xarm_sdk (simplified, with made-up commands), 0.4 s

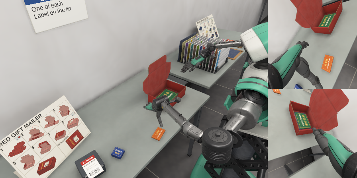R 446 -302 149, -5 -3 -100, 79 62 -6, 30, tips 55 104 74, 27 143 97, 5 154 102, -18 145 98, -40 123 85. L 450 300 149, -4 4 -100, -78 62 6, 96, tips 15 36 106, 21 -129 107, 4 -130 108, -12 -131 105, -31 -125 84. Base. Camera 62 977 930, 50 -63 -59, -81 -59 -6
right.set_servo_cartesian([445.8, -302.0, 149.4, -176.4, -0.3, 128.1])
right.set_gripper_position(262)
right.move_thumb(55.3, 103.8, 74.2)
right.move_index(26.8, 143.2, 96.7)
right.move_middle(4.5, 153.5, 102.1)
right.move_ring(-17.8, 145.0, 97.7)
right.move_little(-40.3, 122.7, 85.2)
left.set_servo_cartesian([449.8, 299.8, 148.6, 176.6, 0.3, -128.3])
left.set_gripper_position(850)
left.move_thumb(15.1, 36.2, 106.5)
left.move_index(21.2, -129.2, 107.2)
left.move_middle(3.9, -129.9, 108.0)
left.move_ring(-12.3, -130.9, 104.7)
left.move_little(-30.8, -124.9, 83.5)
base.move(0.0, 0.0, 0.0)

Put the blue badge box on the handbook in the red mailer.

right.set_servo_cartesian([445.8, -302.1, 149.3, -176.4, -0.3, 128.1])
right.set_gripper_position(259)
right.move_thumb(55.4, 103.8, 74.2)
right.move_index(26.9, 142.9, 96.9)
right.move_middle(4.5, 153.0, 102.2)
right.move_ring(-17.7, 145.1, 97.6)
right.move_little(-40.3, 122.4, 85.5)
left.set_servo_cartesian([477.9, 358.4, 135.0, 177.7, -0.1, -115.9])
left.move_thumb(15.1, 29.6, 113.0)
left.move_index(21.2, -121.2, 115.0)
left.move_middle(3.9, -122.8, 114.8)
left.move_ring(-12.2, -120.8, 112.1)
left.move_little(-28.9, -118.1, 91.1)
base.move(0.0, -0.3, 0.0)
